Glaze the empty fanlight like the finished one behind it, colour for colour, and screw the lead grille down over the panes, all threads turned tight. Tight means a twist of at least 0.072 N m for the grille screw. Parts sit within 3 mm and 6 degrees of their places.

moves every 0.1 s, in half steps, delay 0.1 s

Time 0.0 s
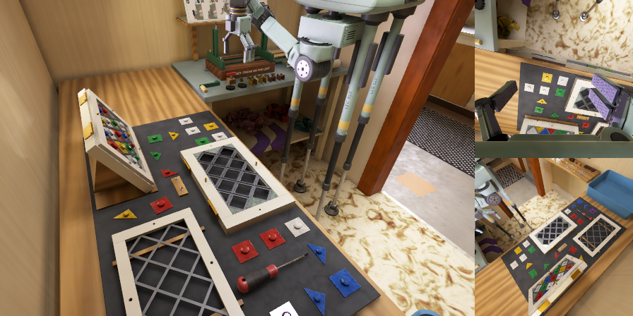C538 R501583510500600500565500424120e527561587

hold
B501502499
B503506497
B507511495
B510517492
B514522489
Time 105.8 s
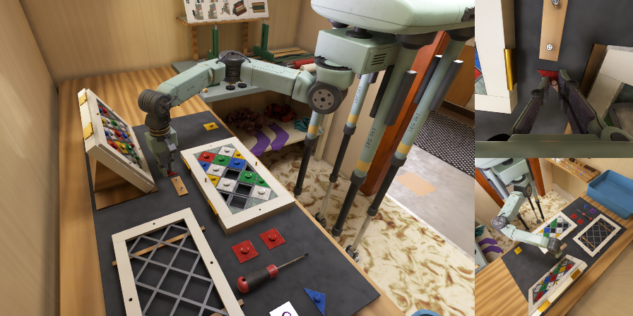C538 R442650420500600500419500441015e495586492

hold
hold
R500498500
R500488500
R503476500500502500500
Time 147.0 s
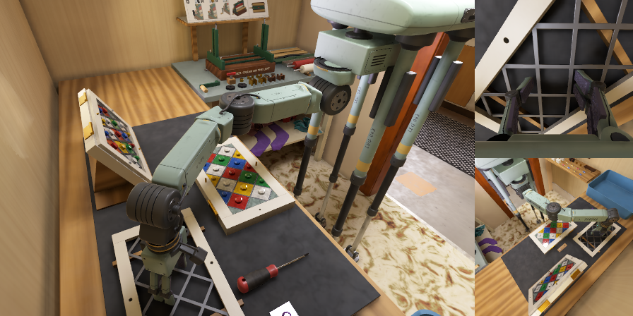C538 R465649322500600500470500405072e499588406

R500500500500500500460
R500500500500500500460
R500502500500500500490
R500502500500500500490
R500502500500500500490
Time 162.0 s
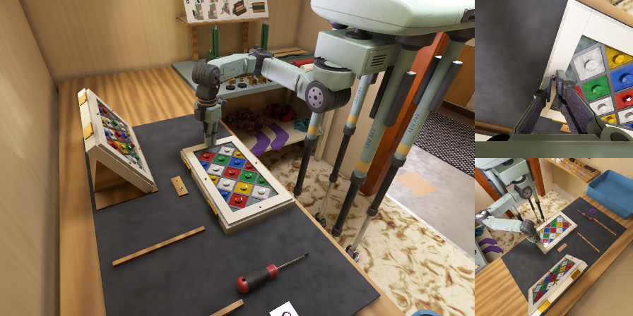C538 R476640451500600500573500431007e523592526

R500500500
hold
hold
hold
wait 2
R500502500500526500500
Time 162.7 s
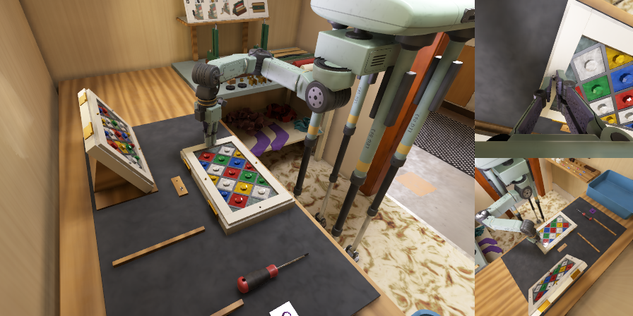C538 R476640451500600500573500431007e523592526

R499502502497558500500
R499502504498586499500
R498502506501606498500
R498498506501614498500
R501498506500614500500
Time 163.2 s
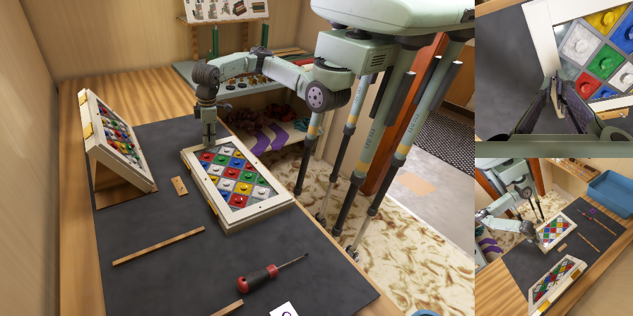C538 R475641452500600500512500401007e524591527

R501498506500616500500
R503498507500618500500
R504498505500618500500e508492506
R505498503501616498500
R505498503500616497500
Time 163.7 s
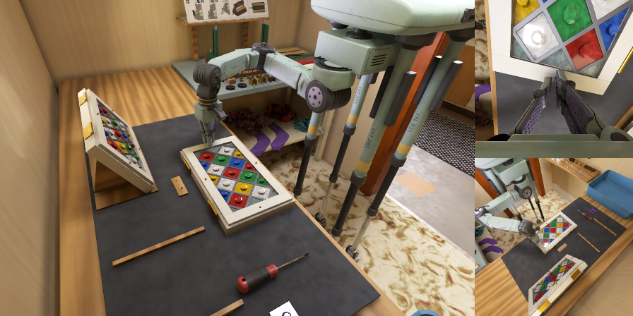C538 R476641453499600500419499441007e526587528

R508498503500618500500
R507498500500618500500
R507498500501618498500
R507498497501616498500
R507498497498616499500
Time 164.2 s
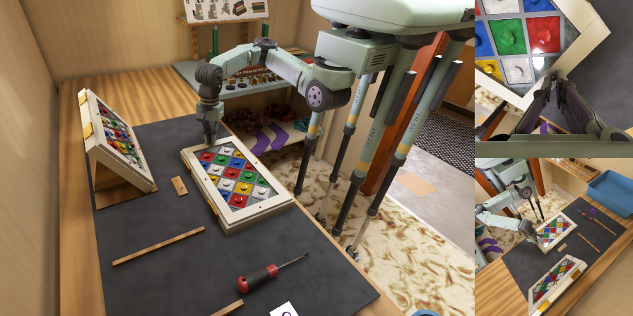C538 R477641453500600500410500544007e528582529

R505498496498618499500
R505498496501618498500
R503498495501618498500
R502498494500618497500
R502498494500616497500e499478492
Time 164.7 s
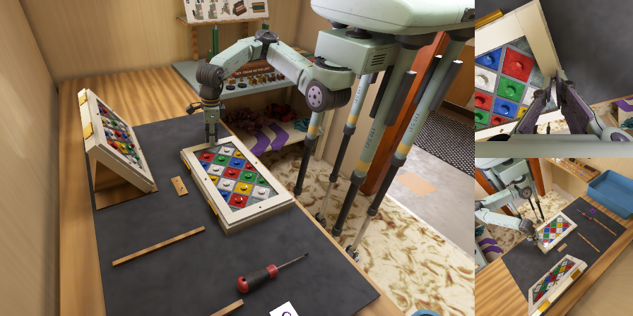C538 R478641452499600500497500600007e529575528

R500498493501618498500
R499498494500618500500
R498498496500618500500
R496498495500618500500
R495498497500614497500e498472489
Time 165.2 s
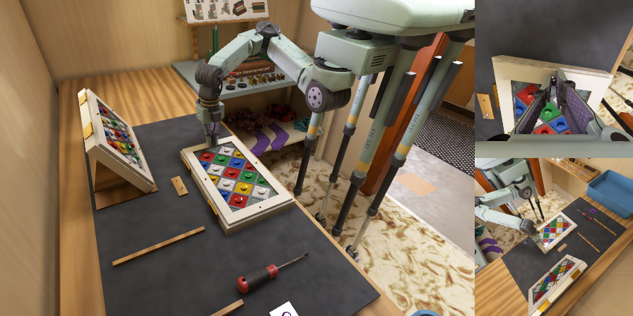C538 R477641451499600500587501549007e529567525

R497498498498602499500
R497498498500586500510
R498498499500556500507
R498498499500530500500
hold
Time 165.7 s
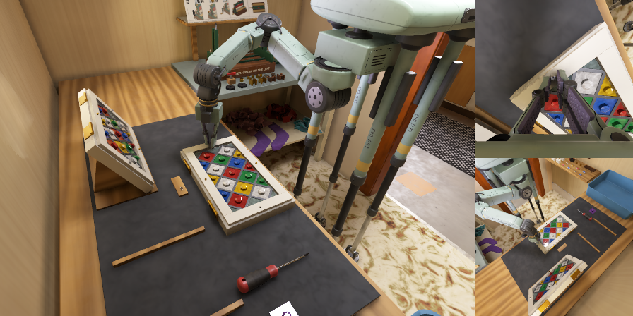C538 R477641450500600500597500475015e529560522

hold
hold
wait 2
R502502501501472498500
R504502501501442498500
R506500499500416500500
